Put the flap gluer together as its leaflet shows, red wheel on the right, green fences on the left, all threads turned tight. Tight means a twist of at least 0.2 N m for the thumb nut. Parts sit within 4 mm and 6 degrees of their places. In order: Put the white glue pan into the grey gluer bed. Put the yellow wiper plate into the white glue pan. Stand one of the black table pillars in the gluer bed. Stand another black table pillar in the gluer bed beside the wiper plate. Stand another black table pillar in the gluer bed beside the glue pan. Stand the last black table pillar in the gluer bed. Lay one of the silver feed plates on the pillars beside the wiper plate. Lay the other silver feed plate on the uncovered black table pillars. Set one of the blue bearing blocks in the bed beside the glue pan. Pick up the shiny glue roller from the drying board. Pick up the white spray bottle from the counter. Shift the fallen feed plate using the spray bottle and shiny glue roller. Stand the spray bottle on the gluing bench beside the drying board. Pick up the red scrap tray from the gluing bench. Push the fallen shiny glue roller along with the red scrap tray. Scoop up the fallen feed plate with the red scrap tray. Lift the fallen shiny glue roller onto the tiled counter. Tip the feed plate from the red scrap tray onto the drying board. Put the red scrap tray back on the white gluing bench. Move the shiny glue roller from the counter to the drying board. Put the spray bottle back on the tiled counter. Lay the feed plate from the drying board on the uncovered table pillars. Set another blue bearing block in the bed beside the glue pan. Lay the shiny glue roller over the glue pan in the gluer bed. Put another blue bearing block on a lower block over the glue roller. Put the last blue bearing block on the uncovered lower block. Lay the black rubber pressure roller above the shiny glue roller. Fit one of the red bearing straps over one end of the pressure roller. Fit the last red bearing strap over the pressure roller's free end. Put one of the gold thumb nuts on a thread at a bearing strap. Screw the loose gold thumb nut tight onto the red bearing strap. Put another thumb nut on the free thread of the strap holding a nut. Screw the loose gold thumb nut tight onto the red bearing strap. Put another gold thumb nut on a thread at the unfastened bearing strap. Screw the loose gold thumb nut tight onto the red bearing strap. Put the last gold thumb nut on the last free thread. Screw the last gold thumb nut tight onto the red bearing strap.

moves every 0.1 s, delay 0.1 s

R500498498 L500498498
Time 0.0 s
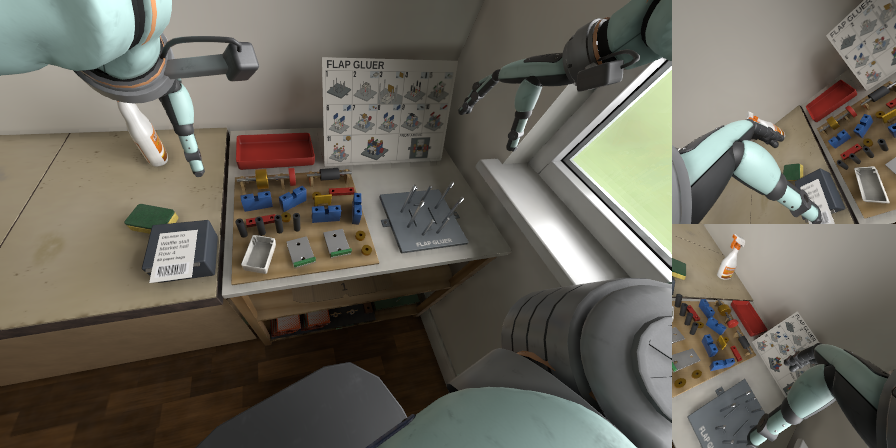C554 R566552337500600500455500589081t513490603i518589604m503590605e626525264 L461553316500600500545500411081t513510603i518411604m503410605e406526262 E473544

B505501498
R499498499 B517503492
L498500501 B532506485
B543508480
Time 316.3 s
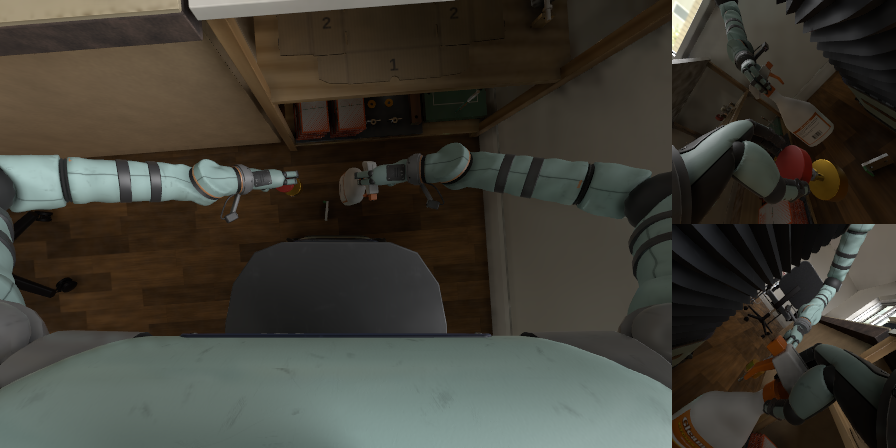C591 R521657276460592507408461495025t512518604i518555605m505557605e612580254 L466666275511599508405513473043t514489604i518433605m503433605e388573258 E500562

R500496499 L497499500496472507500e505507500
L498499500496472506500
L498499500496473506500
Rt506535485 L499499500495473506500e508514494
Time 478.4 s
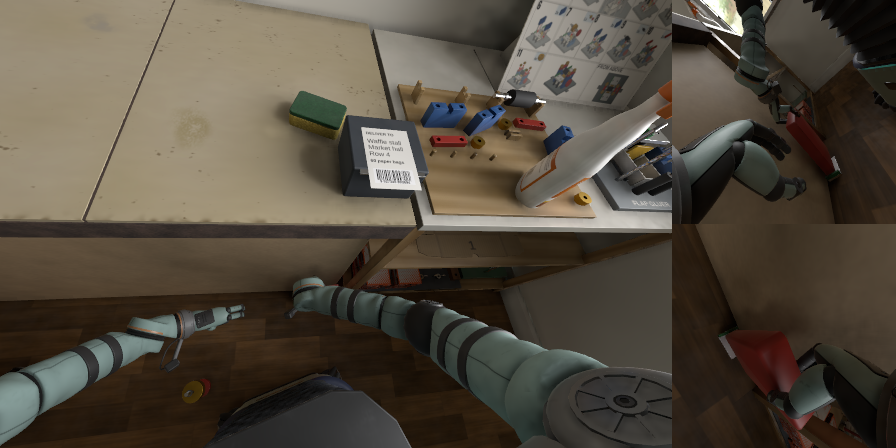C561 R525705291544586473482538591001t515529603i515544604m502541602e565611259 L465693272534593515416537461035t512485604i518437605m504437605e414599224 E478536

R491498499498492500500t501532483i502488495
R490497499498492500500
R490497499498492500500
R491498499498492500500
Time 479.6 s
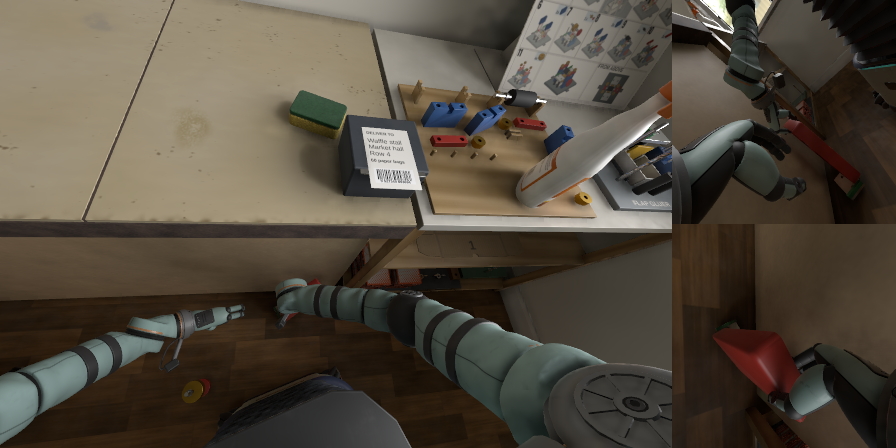C561 R514705289555582484453546575001t513529603i521543604m503542602e556609263 L465693272534593515416537461035t512485604i518437605m504437605e414599224 E478536

R495498498499495500500
R497498499500497500500
R499498499
hold
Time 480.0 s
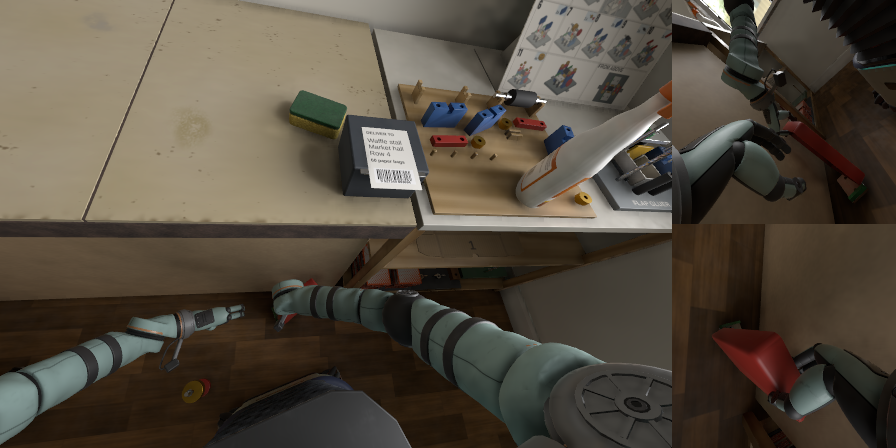C561 R512705289556582487449547572001t513529603i521543604m503542602e554609263 L465693272534593515416537461035t512485604i518437605m504437605e414599224 E478536

Ri496488494m501489493
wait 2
R501495500 L498498500500501501500
R502491500 L497497501500502501500
R502488501 L496497501500502501500
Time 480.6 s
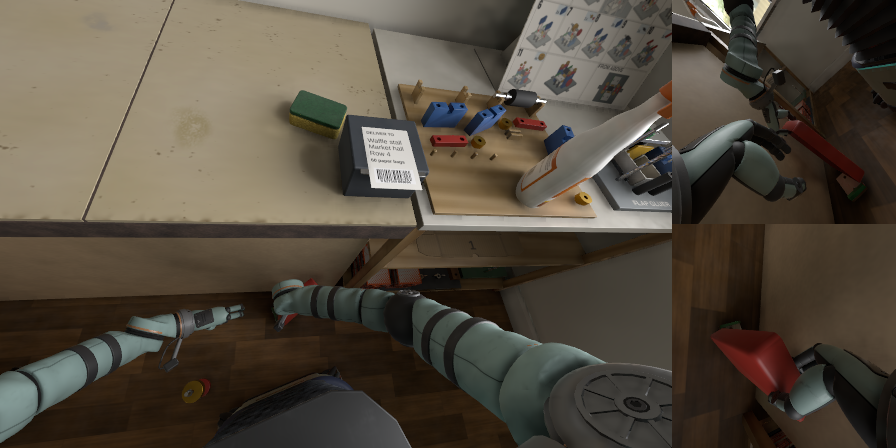C561 R512704289556582487449547572001t513529603i520543603m504542602e555609263 L464693272534593515415537462035t512485604i518437605m504437605e413599225 E478536

R502488501 L495497500500502502500
R500490500501503500500 L493497501499503502500
R498492500501505500500 L492497501499503502500
R495495499502507501500 L492497502499503503500
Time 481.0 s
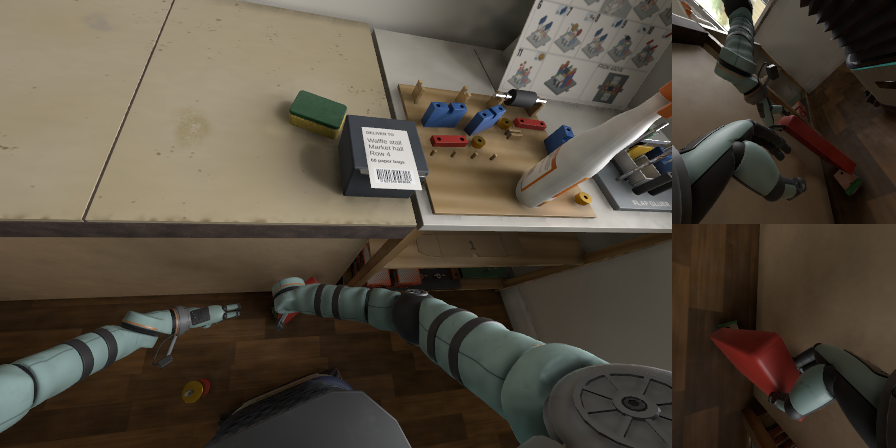C561 R512700289556582486451546574001t512529603i520542603m504543602e559609263 L461693273532594513413535465035t512485604i518437605m504437605e413597226 E478536

R494497498503509501500 L491497502499504503500
R494498498503510500500 L491496502499504503500
R493499498503510500500 L490496501499504503500
R493499498503509500500 L490496502499504503500
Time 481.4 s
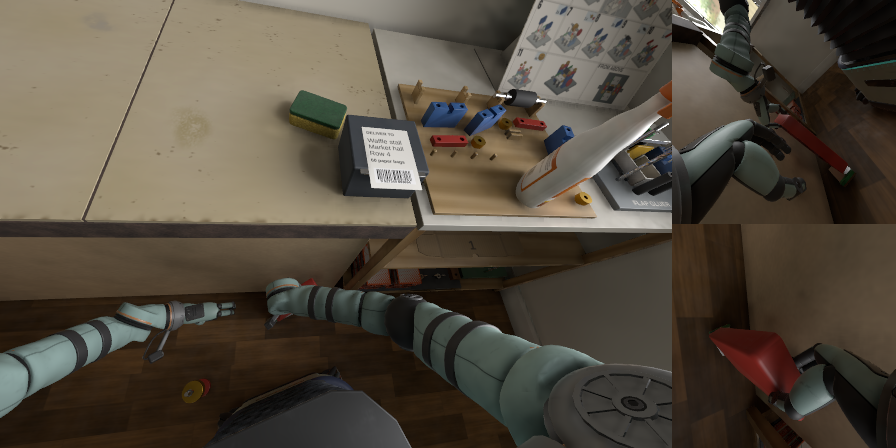C561 R509700288553583481461543581001t512529603i520542603m504543602e556610261 L457692273529595510410530470035t512485604i518437605m504437605e412595229 E478536

R493498498503509501500 L491496502499504503500
R493498498503510501500 L491496502499504503500
R494499498503510500500 L491497501499504503500
R493498498503509500500 L491497501499504503500
